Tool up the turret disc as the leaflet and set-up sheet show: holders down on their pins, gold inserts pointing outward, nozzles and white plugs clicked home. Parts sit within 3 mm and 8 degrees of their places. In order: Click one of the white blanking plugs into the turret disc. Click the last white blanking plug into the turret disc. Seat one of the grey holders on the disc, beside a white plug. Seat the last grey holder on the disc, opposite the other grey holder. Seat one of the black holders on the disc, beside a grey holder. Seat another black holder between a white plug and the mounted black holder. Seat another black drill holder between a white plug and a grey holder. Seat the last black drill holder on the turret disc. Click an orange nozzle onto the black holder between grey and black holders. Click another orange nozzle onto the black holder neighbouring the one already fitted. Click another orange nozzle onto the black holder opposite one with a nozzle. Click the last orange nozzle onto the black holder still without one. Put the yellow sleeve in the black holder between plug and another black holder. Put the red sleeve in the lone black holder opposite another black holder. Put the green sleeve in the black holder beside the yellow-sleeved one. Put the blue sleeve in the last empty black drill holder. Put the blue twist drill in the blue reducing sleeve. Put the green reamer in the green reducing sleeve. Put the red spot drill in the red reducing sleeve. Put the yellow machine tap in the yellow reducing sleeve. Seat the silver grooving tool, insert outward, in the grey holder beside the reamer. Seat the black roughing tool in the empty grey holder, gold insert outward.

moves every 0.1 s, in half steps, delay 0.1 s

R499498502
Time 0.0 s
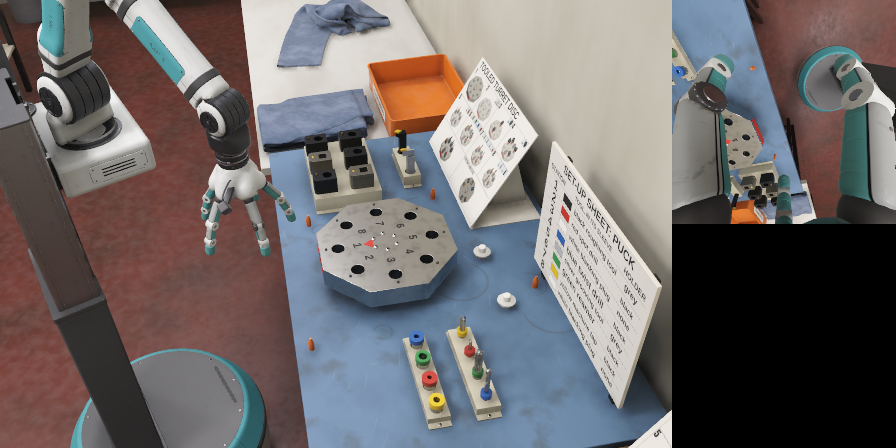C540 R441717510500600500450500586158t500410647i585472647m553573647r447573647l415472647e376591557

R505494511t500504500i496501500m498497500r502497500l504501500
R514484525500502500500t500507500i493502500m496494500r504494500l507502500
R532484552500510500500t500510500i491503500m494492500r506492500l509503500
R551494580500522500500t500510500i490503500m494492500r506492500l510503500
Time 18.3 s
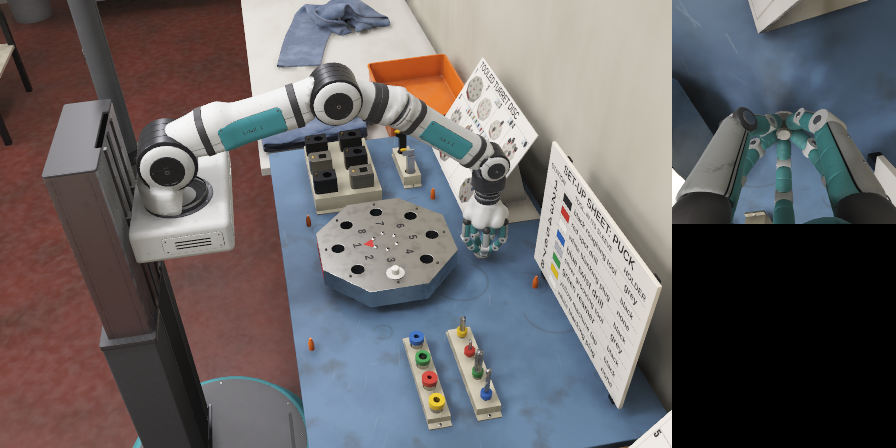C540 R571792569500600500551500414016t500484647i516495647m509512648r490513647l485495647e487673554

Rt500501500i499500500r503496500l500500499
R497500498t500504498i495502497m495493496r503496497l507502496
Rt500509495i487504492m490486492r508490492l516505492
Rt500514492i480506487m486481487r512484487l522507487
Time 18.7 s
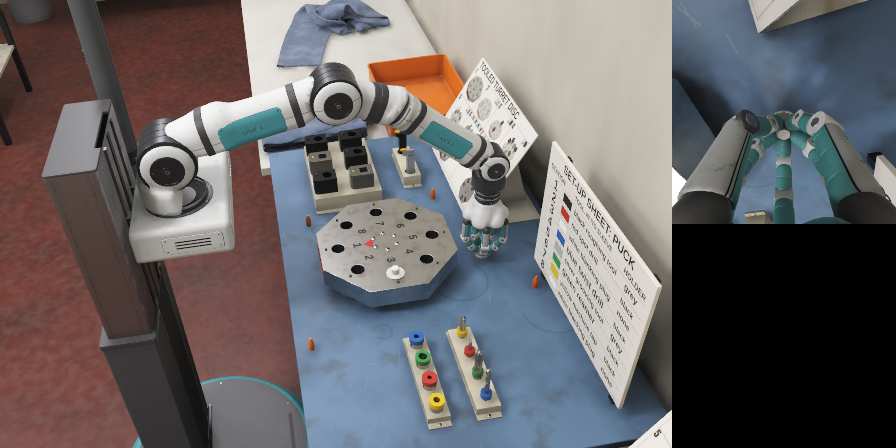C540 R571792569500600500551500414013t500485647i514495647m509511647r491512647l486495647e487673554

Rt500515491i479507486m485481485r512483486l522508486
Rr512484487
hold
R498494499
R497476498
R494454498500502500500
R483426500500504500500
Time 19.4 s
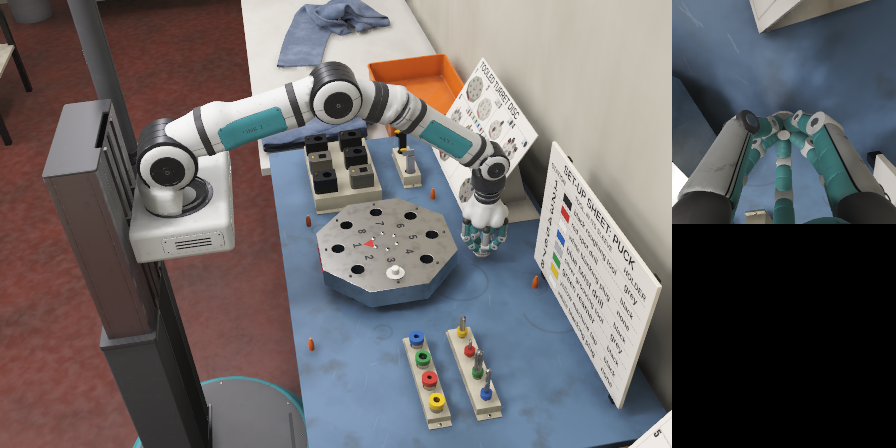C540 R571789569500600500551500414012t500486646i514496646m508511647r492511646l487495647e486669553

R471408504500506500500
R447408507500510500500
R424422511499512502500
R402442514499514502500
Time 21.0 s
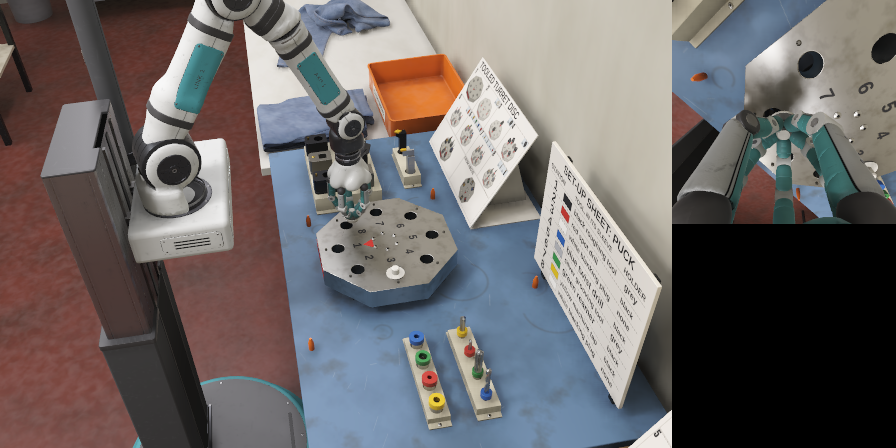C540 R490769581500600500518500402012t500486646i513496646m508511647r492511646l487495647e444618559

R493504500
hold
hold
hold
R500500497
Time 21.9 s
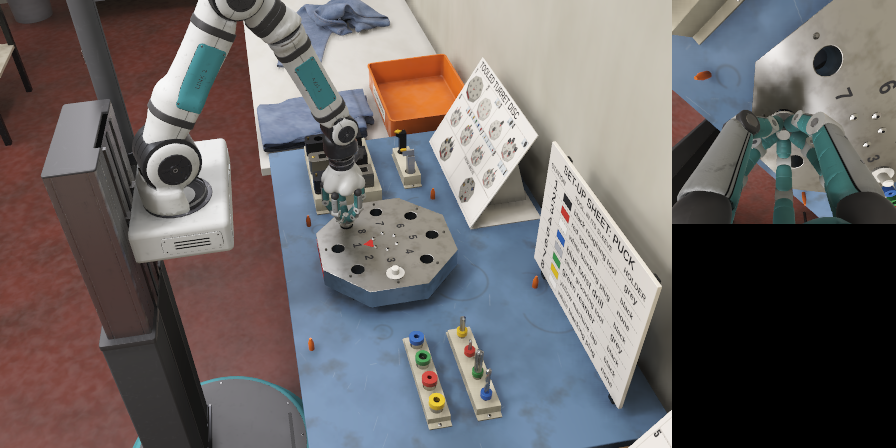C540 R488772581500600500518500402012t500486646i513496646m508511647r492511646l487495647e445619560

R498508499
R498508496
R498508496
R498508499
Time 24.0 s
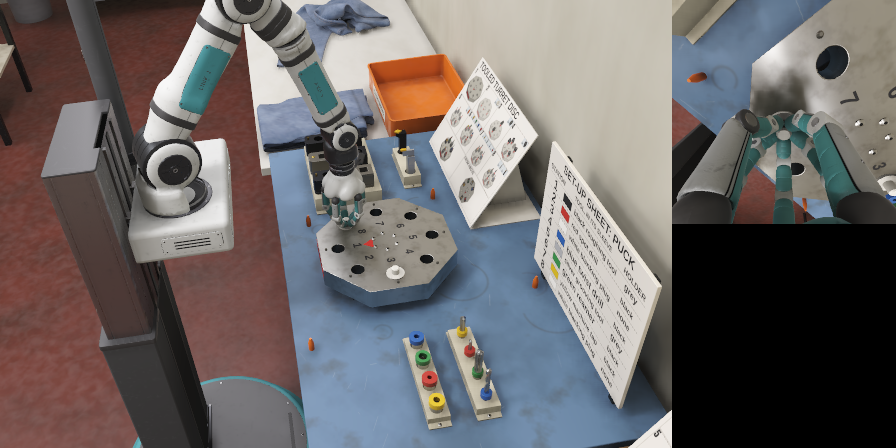C540 R488775581500600500518500402015t500484646i515495647m509512648r491512646l485495647e447621561

R497498498t500500499i500500499m500500499r500500499l499500499
R498496499t500499499i500500499m500500499r499501499
R497488500t500495499i504498499m503504499r497504499l495498499
R497480505t500491501i509497500m506509499r494508500l491497500
R492478519t500489501i511496501m509513499r493509501l489496501
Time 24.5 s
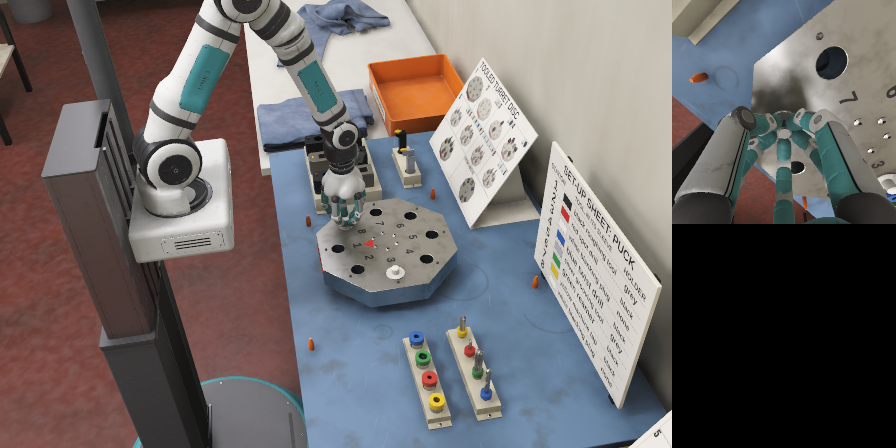C540 R488774581500600500518500402021t500481645i517495646m511514647r489515645l483494646e446621561

R489480534t500488501i512496501r493510501l488496501
R487484550t500488500i511496500m507509500r493510500l489497500
R485488563t500488500i511496500m506508501r493510500l489497500
R482492571500502500500t500489500i511496500m506509500r493510500l488496500
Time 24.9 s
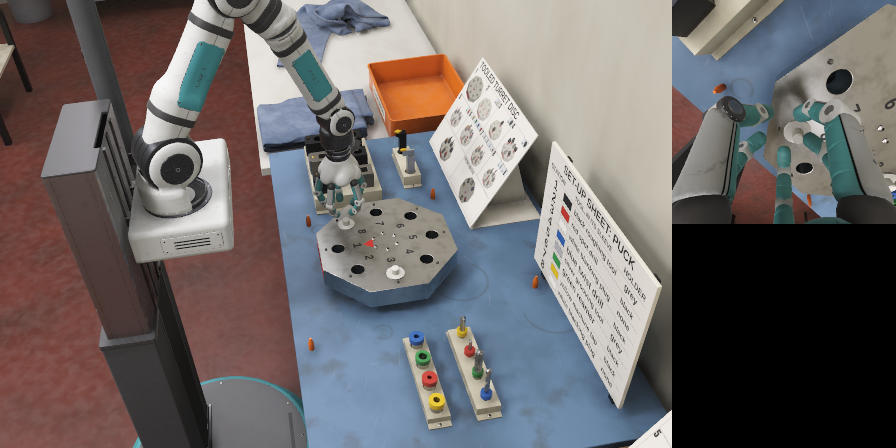C540 R485770592500600500518500402053t500465646i532490646m520528646r480527646l468490646e442619564

R480496574t500489500i512496500m506509500r493510500l488496500
R481498577t500492500i510497500m505508500r494508500l490497500
R481496577l494498500
R481496577502502501500i503499500
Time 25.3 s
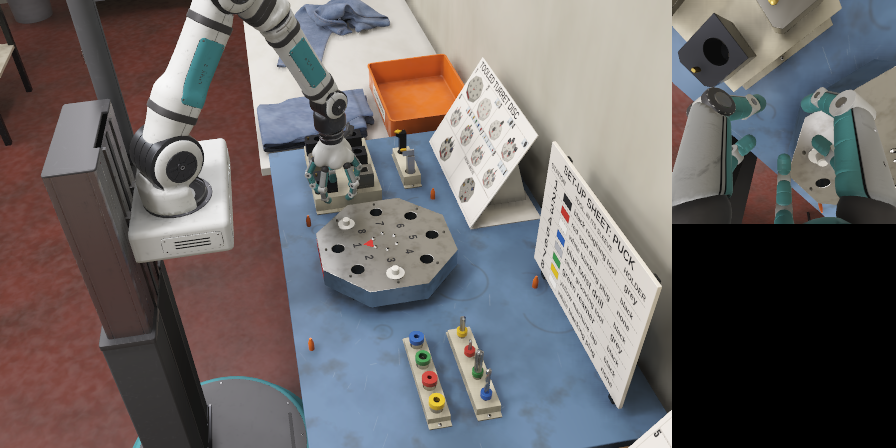C540 R481769609501600499517499401076t500454647i544486646m527537646r473537646l456486647e439621572

R481496577m501501500
R481496577
R481496577
R481496577
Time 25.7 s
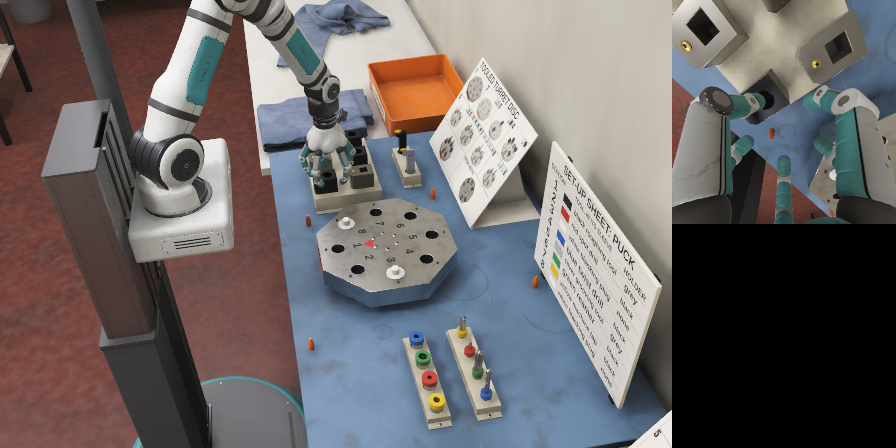C540 R477769626500600500516500401078t500453647i545485646m527538646r472538646l456486647e437624580

R481498577
R481498577502502501500
R481502572
R483508563
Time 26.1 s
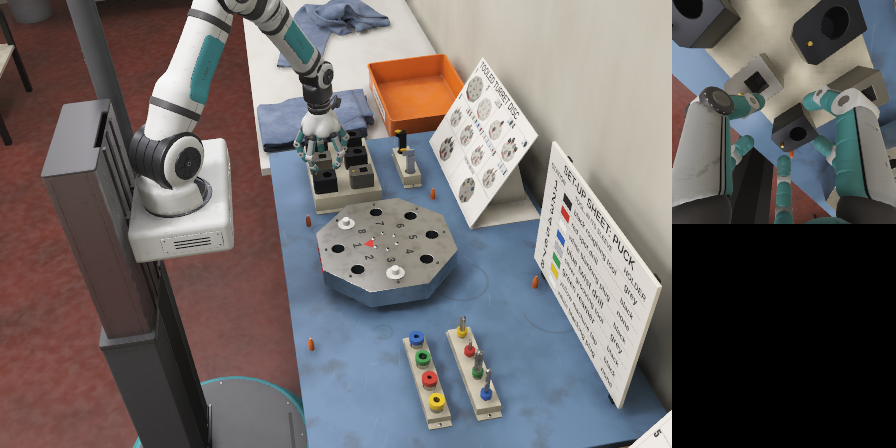C540 R473769643500600500515500401078t500453647i545485646m527538646r472538646l456486647e436629588

R487518554
R488526538
R492530521
R496528509
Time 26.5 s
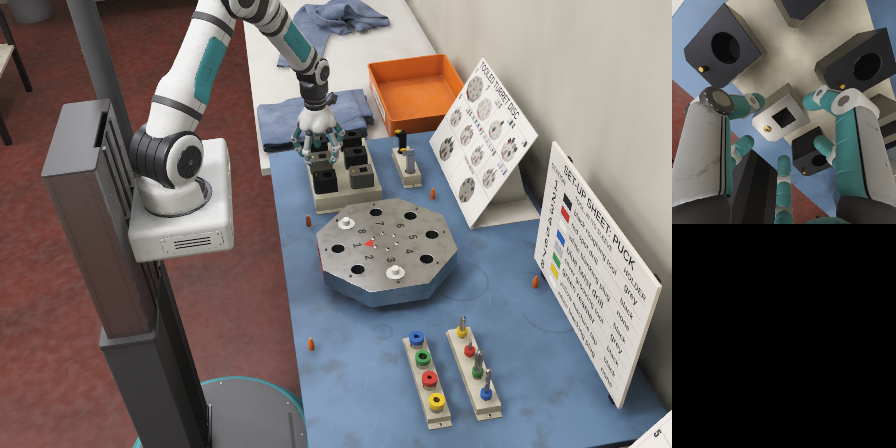C540 R471775653499600500515500401078t500453647i545485646m527538646r472538646l456486647e436635595

R499520502
R498510499
hold
hold
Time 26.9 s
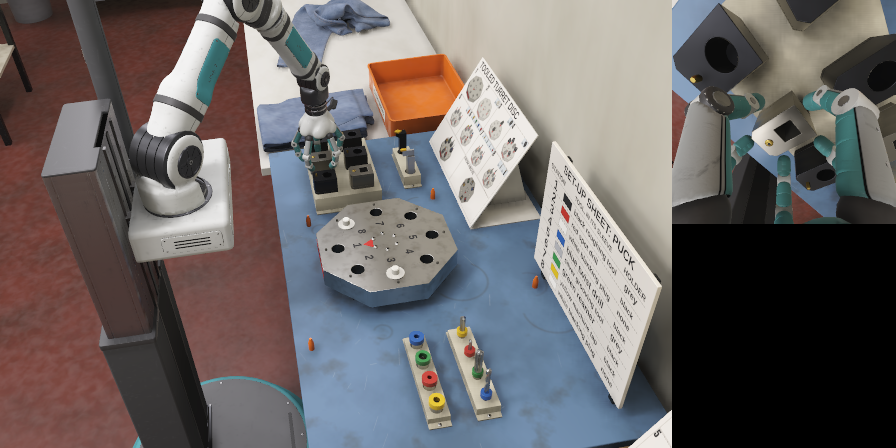C540 R470778653499600500515500401078t500453647i545485646m527538646r472538646l456486647e437637597

hold
R498498496t500503500i497501500m498497500r502498500l503501500
Rt500505500i496502500m497496500r502497500l505502500
Ri495502500r502497500
Rt500505500i496501500m497496500r502496500l505502500
Rt500505500i495501500m498496500r502497500l505501500
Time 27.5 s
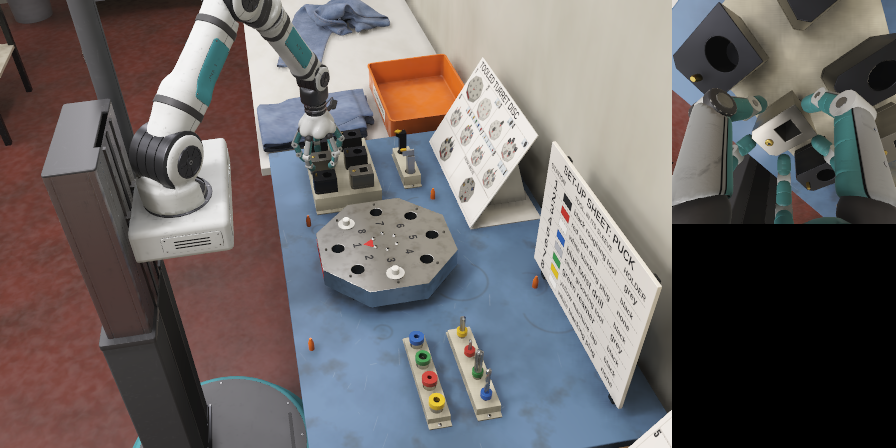C540 R470778653499600500515500401070t500458646i541487646m525535646r474536646l460487647e437637597

Rt500505500i496501500m498496500r502497500l505501500
Rt500505500i500500501m497496500r503497500l502500500
Rt500505500i501500500m497496500r502497501l500500499
Rt500505500r502497500
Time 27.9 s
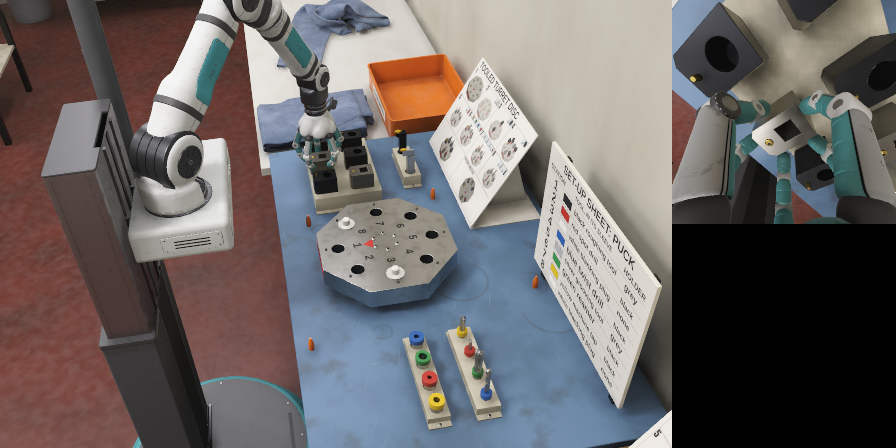C540 R470778653499600500515500401059t500464646i539487647m522530646r477532646l462488647e437637597

Rt500505500m497496500r503497500
Rt500500501r503496500
Rt500499500m497496500l499500500
Rm500501500r503496500
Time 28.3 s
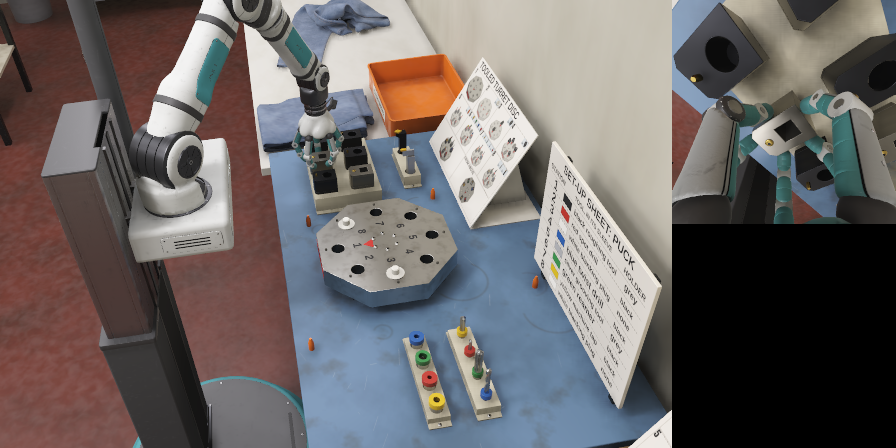C540 R470778653500600500515500401052t500467647i540487647m520527647r480528647l462488646e437637597

Rm501501500r503496500
Rm501501500r503496500
Rt500502500i499500500m499499500r500499500
Rt500510496i487504496m492489495r507490495l511503497
Rt500517493i476507491m486480489r513481489l522507492
Rt500522489i470509486m483475484r518475483l529509487
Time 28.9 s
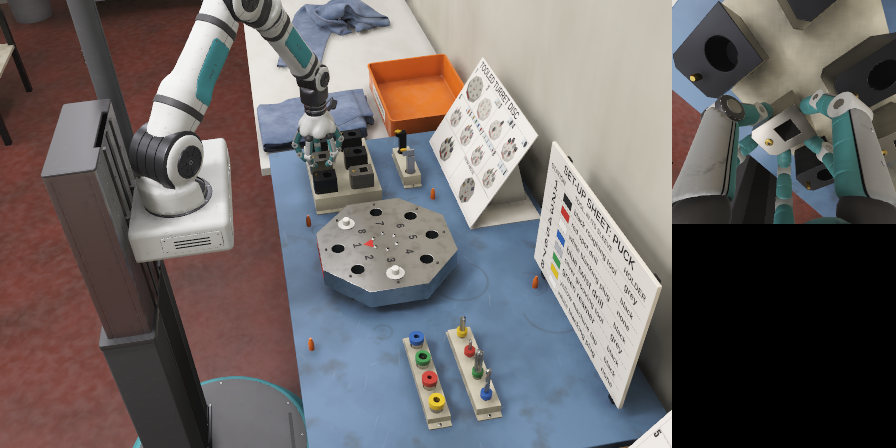C540 R470778653499600500515500401046t500467646i538488646m517525646r483525646l463488646e437637597

Rm486477486r515476485l527508488
Rr512477486
Rm489478487
Rr510477486
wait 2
Rm490477487r509476487
R498486499
R498468499
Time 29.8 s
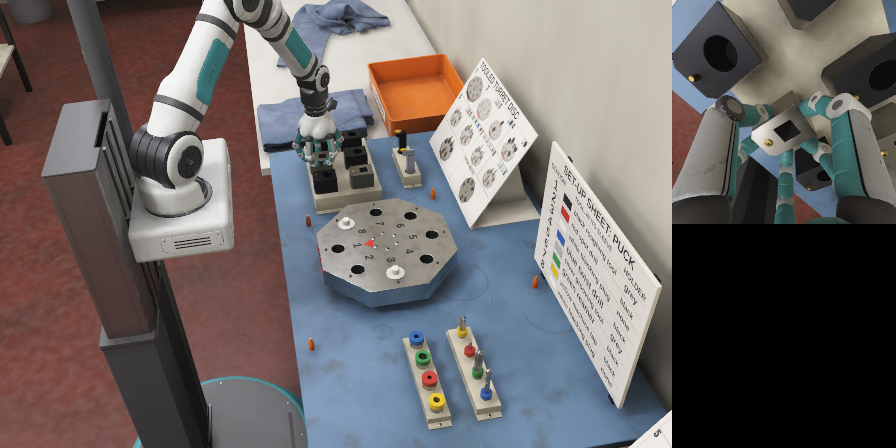C540 R470778653499600500515500401042t500468646i537489646m515524645r486524645l464489645e437636597

R498446499m491476487r508476487
R500432497
R500416490
R501406481m492476488r507475487l527508488
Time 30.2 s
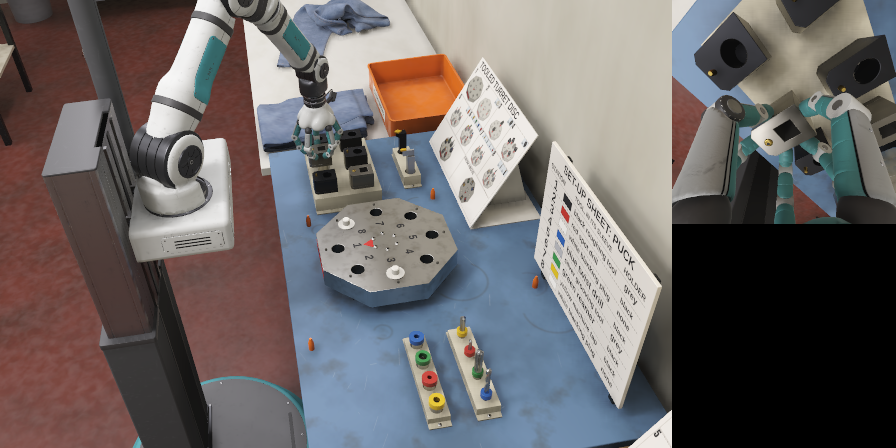C540 R470768653499600500515500401042t500468646i537489646m515524645r486523645l464489645e434630591

R503408461
R504422435
R508440408
R510460388m494476488r507476487l527509487
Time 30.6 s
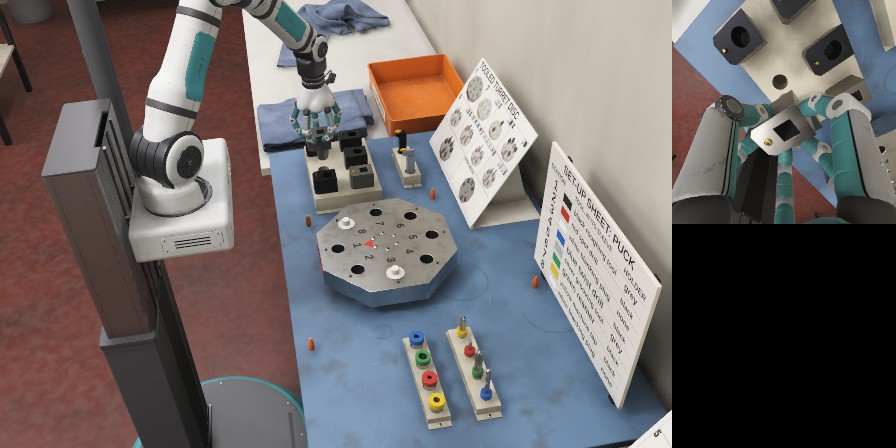C540 R472751642500600500515501401042t500467646i537488646m514523645r485523645l464488646e429619577

R511478376
R511492373498500499500
R509500372r505476488
R510502370
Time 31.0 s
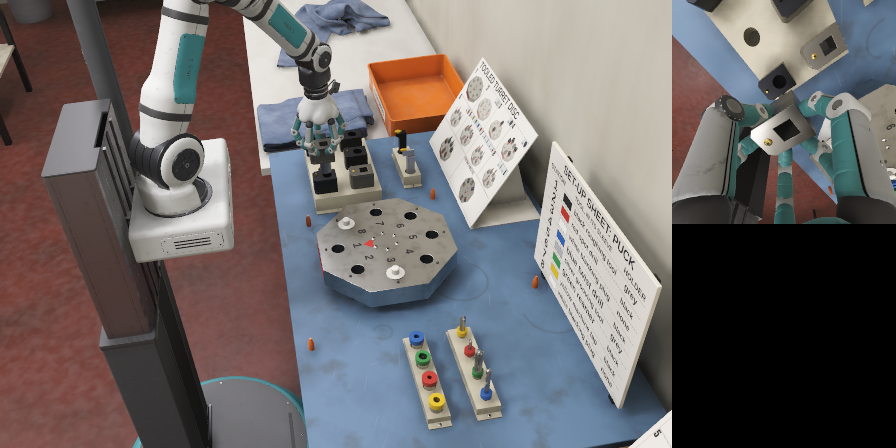C540 R475749616500600500515500401042t500467646i537488646m515523645r486523645l464488645e426612563

R512502372
R512502372m495476488r505475488l528509487
R509504372
R509506372
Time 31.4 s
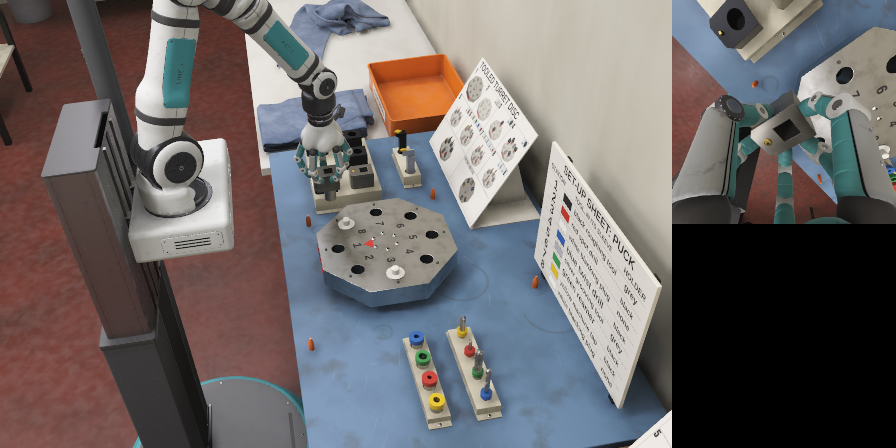C540 R478751589500600501515501401042t500467646i537488646m515523645r485523645l464488646e423609552

R510508378
R510512388i471509487m496476489r504475488
R509514411
R505518440
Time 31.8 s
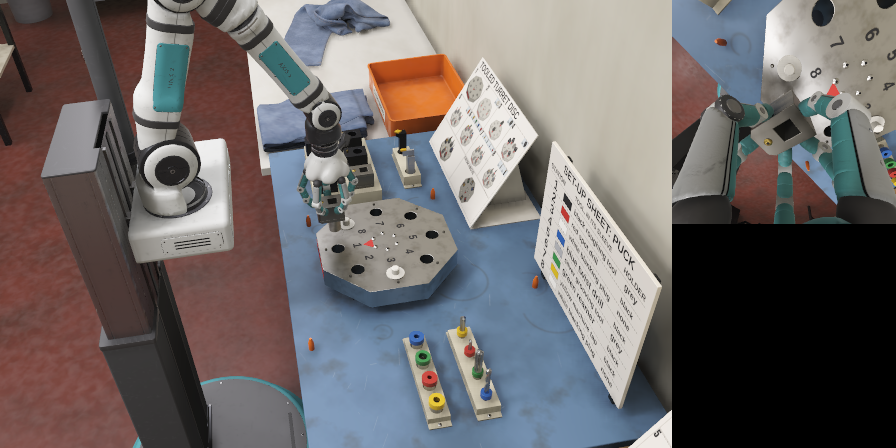C540 R480755564500600501515501401042t500467646i537488646m515523645r485523645l464488646e425609546

R503512468
R499502487m497476488r503475488l528510486
hold
hold
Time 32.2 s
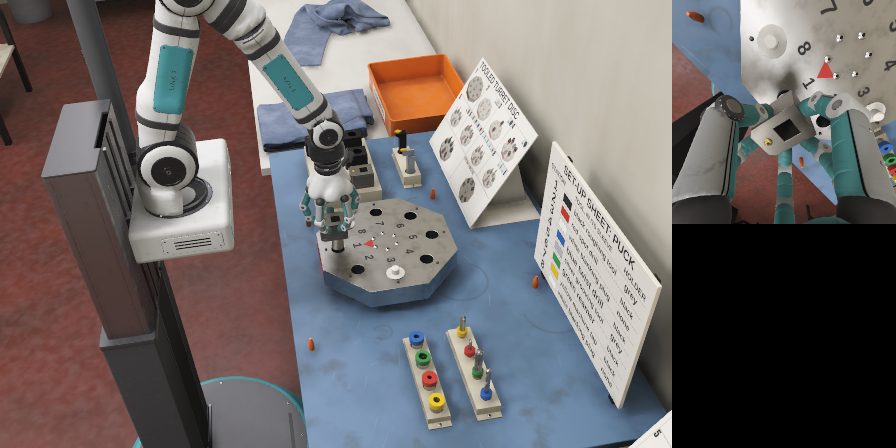C540 R481758558500600500515500401042t500467646i537488646m515523645r485523645l464488645e427609545

Rm497476489r502475489
R500494497
R500496497
R500500497503500500500
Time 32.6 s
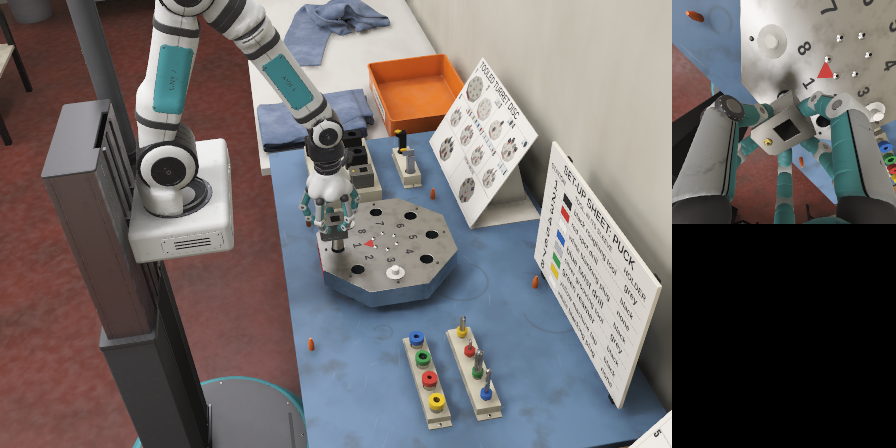C540 R481758558500600500515500401042t500467646i537488646m515523645r485523646l464488645e428609545

R498502499i471509486m498476489r501475488
R498502499502500501500
R498502499
R500502497
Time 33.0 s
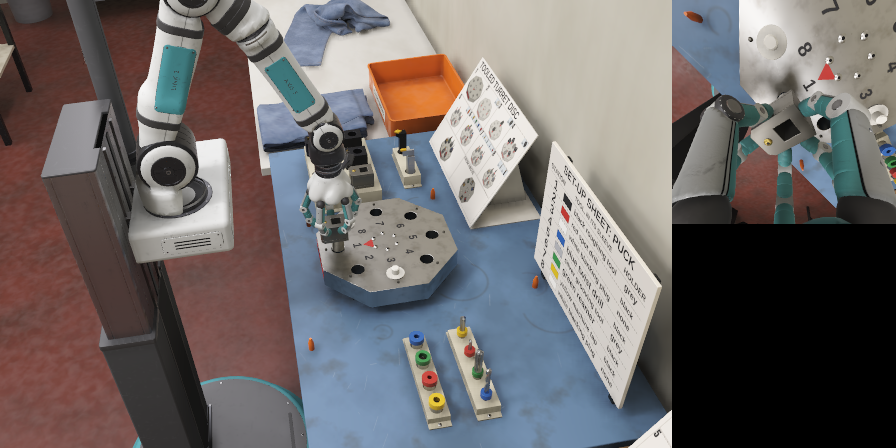C540 R481760558499600501515501401042t500467646i537488646m515523645r485523646l464488645e430610546

R498502496m499476489r500475488l529510485
R497502498
R498504499
R498504499
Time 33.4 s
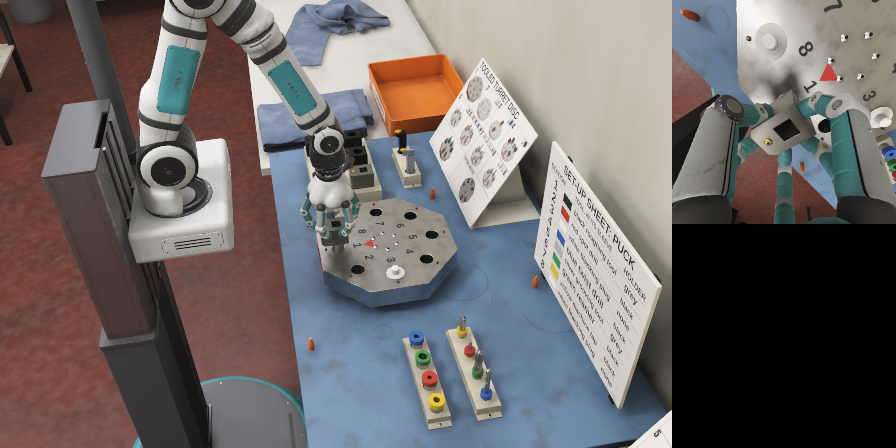C540 R481762558499600501515501401042t500467646i537488646m515523645r485523645l464488645e433611546

R500502497
R498502496m500476489r500475489
R497502498
R498502499
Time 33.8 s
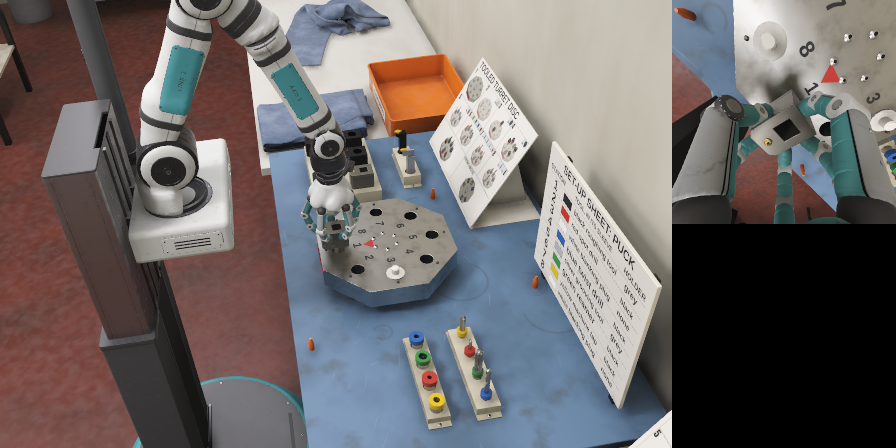C540 R481765558499600501515501401042t500467646i537488646m516523645r485523645l464488645e435612547

R498502499
R500504497
R498504496
R497502498
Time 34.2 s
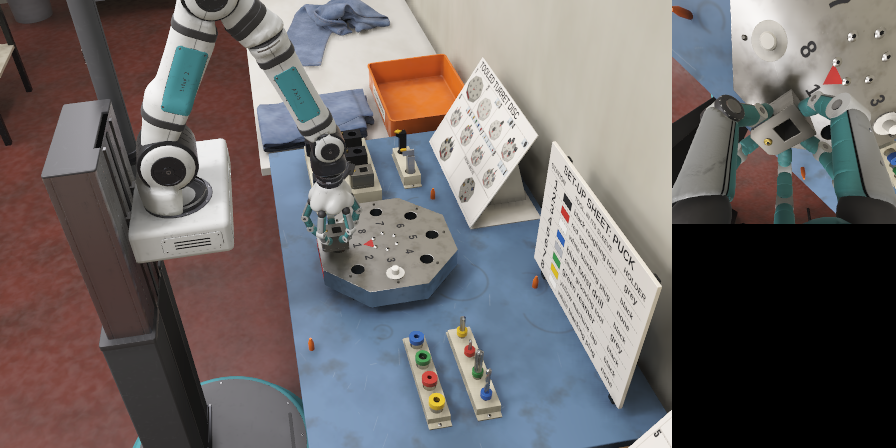C540 R481767558499600501515501401042t500467646i537488646m516523645r485523645l464488645e438613547

R498502499
R498502499
R500502497
R497502498
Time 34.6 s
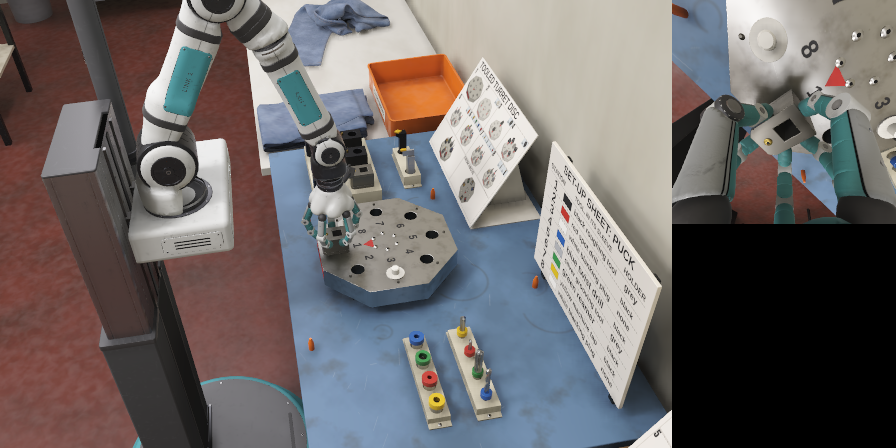C540 R481769558499600501515501401042t500467646i537488646m516523645r485523645l464488645e440614548

Rt500523489i470509486m501476490r500476490l529509485
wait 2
R497504498t500512495i484505494m498489495r502488495l516505494
Rt500499500i499500500m499500500r500499500l501500500
R497502498i501500500m501500500r499500500l499500500
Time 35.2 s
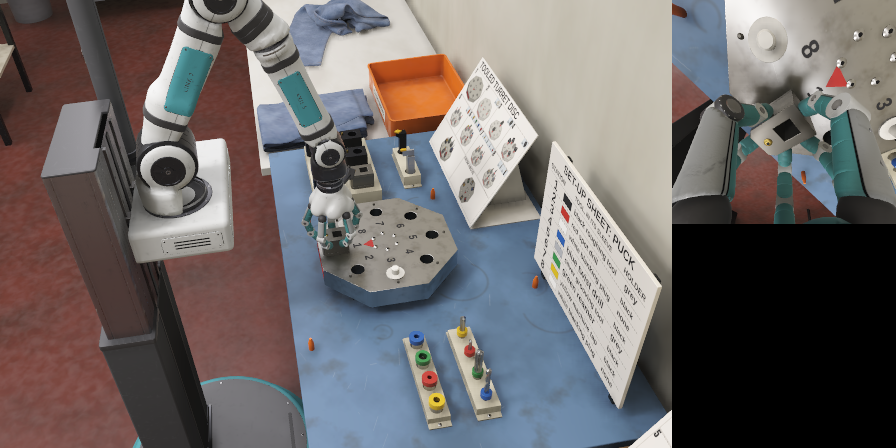C540 R481770558500600501515501401043t500467646i537488646m516523645r485523645l464488645e440614548

R498500499m501500500r499500500
Rt500500499m501500500r499500500
R498496499t500499500i500499500m502500500r498500500l499500500
R499478502t500495500i504498500m504504500r496504500l496498500
R502460511t500490500i509497500m510511500r490511500l491497500
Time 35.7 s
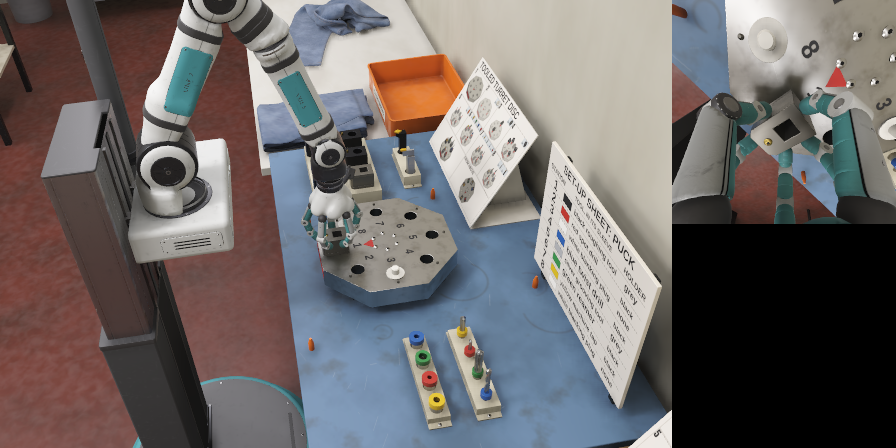C540 R481768558499600501515501401050t500463646i540487646m517526646r483526646l461487646e438614547

R507458539t500489500i511497500m513515500r486516500l489496501
R515468569t500493500i507498500m509511500r490511500l493498500
R524486598i502500500m504505500r495505500l497499500
R528502617500500500500i499501500m500500501l501500500
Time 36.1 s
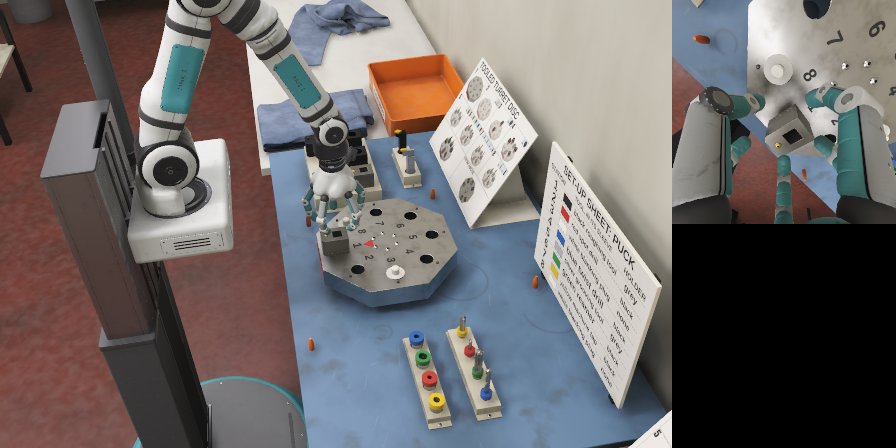C540 R484761572500600501515501401079t500453646i549484646m528539646r472539646l452484646e434613552

R529512625i498501501r501499501
R531514627i497501500l502501500
R529514625i497501500l503501500
R529514625
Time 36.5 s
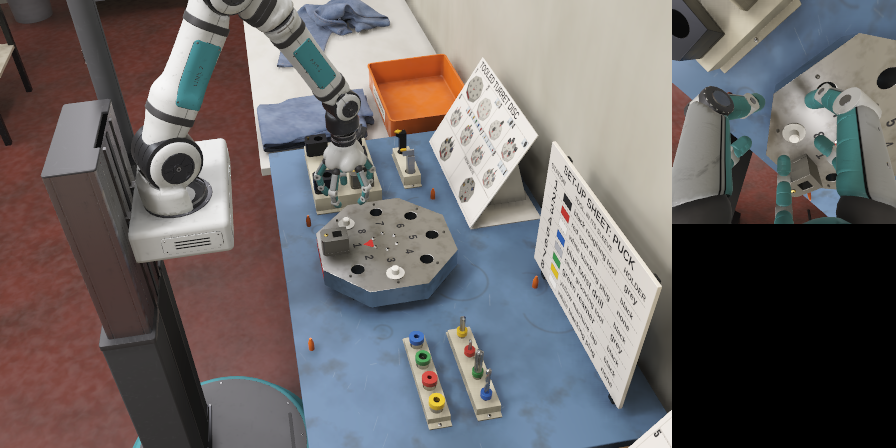C540 R491764600500600500515500401078t500453646i546485647m528538647r472538647l453485646e441619566

R529514625
R529518623500500500500
R526530609
R520542587
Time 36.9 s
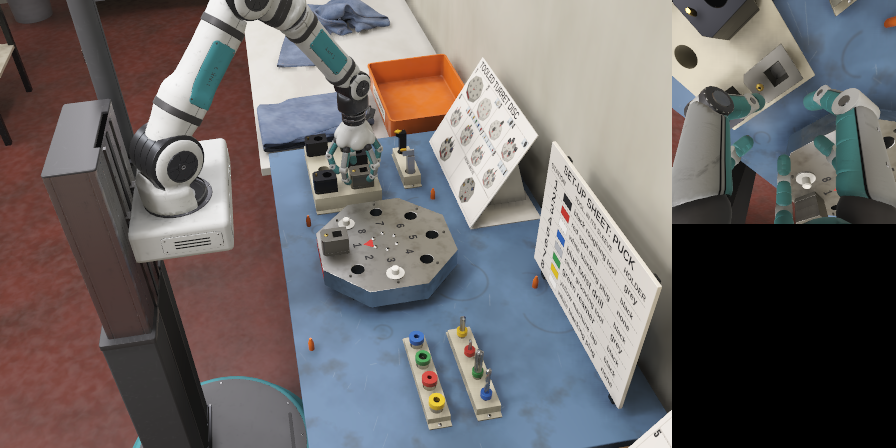C540 R497769627499600499515499401078t500453646i545486646m528538647r472538647l455485646e447631581

R511546551
R503542519
R499524502
R500506497
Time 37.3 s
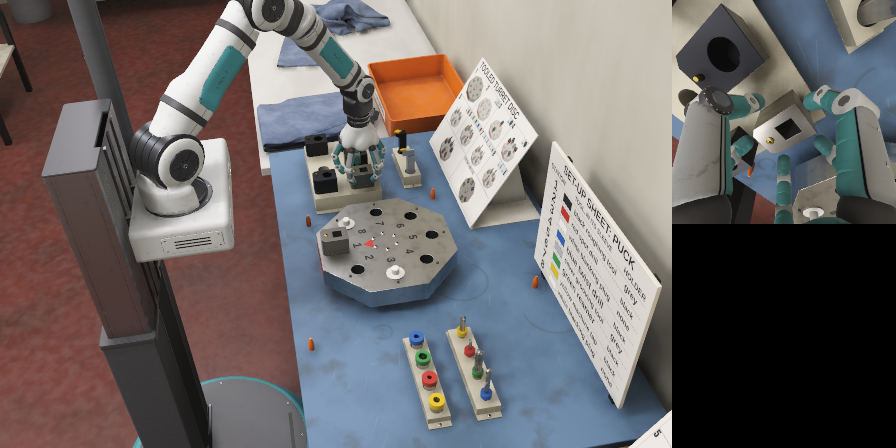C540 R499778634499600499515499401078t500453646i545486646m528538647r472538647l455485646e451638587

hold
hold
R500498497501500498500t500501500i498500500m499498499r501498499l501500500
R501496496t500504500i495501500m497496499r503495499l504501500
Rm497496500r503496500
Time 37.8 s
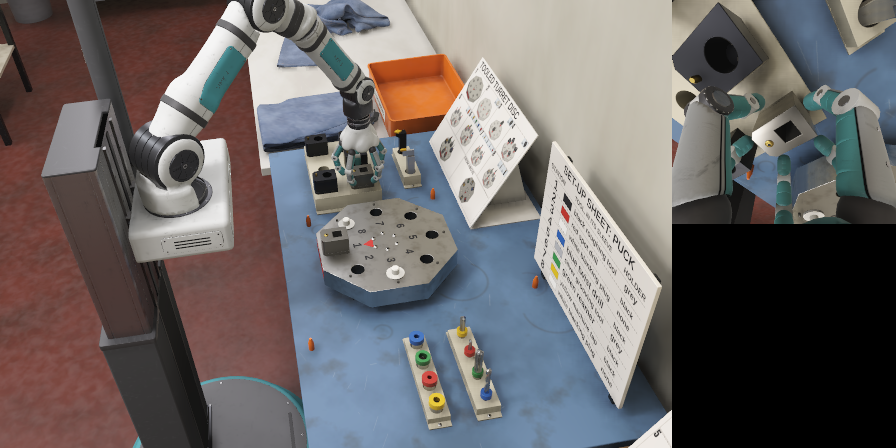C540 R499778634500600500515500401076t500454646i544486646m527537646r473537647l455485646e451638587

Rt500504500i495502500r503496500l504502500
Rt500504500i496502500m498497500r503497500l504501500
Rt500504500i496502500m497496500r503496500l504501500
Rt500504500i496501500r503496500l504501500
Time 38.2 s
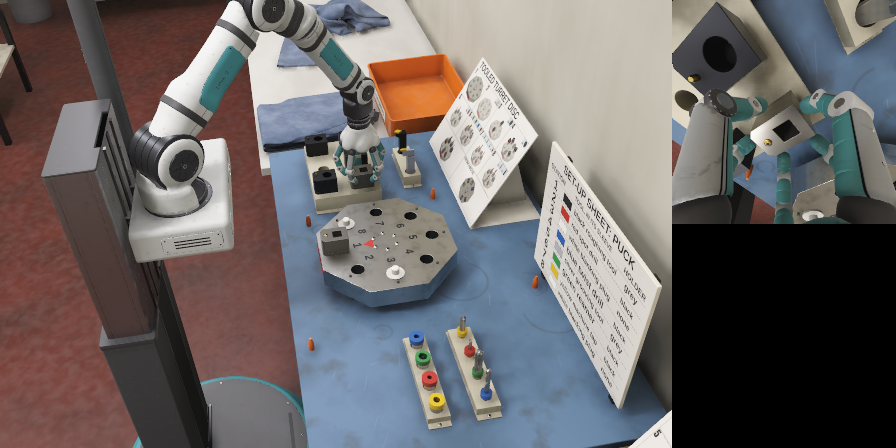C540 R499778634500600500515500401065t500459646i539488646m524533646r476533646l460487646e451638587

Rt500504500i495501500m497497500r503496500l499500500
Rt500504500i500499500m497497500r503496500
Rt500504500i501500500m497496500r503496500
R497498498t500504500r503496500
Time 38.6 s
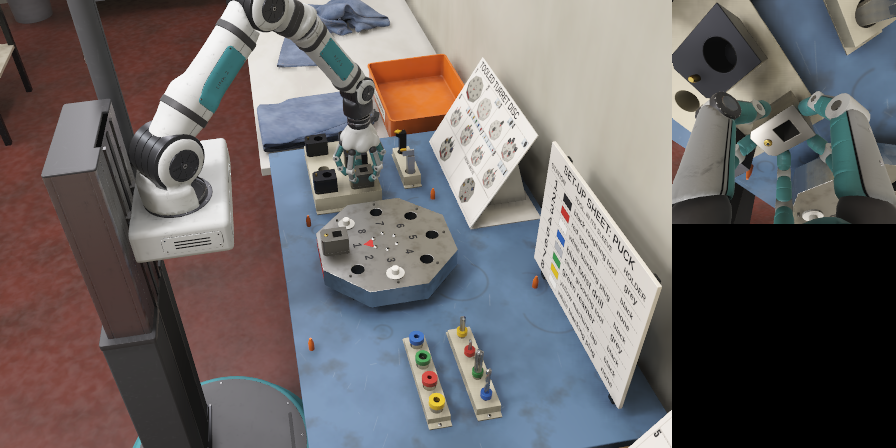C540 R499778634500600500515500401055t500464646i538488647m521529646r480528646l460487646e451638587

Rt500504500m498496500r503496500
Rt500499500m498496500r503496500
Rm497496500r499500500
Rt500504499i494501498m497497498r503495498l505501499
Rt500513496i482505494m491487493r510486492l516505495
